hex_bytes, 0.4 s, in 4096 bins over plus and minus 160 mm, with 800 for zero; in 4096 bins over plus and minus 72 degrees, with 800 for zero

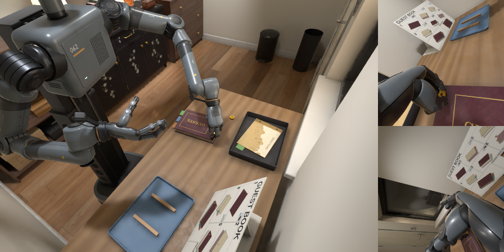R -149 449 481, 66 -21 72, 74 38 -56, 96, tips 17 -13 122, 29 106 123, 6 107 125, -18 107 121. L 72 767 661, -1 100 1, -22 -1 98, 14, tips 18 -33 122, 25 -63 124, 6 -64 124, -14 -43 56. Camera 812, -4 73 68, 100 5 0

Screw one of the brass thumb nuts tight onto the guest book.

8008008018008008000008008008008008008008008008008008008007F88067F98057FC7F9FEF7D09CC8F981A7028628006FB884800800800
